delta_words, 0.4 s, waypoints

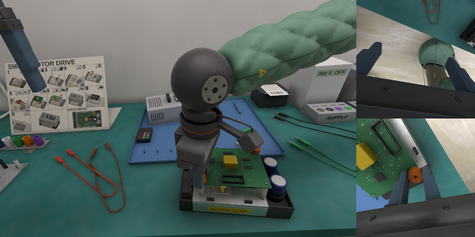R 25 298 246, -1 100 0, -42 0 -91, 23. L -256 68 215, 0 100 0, 99 0 16, 110. Camera 1251, -4 53 85, 100 7 0

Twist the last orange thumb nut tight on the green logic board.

R down 1 cw 52 close 5 L right 0
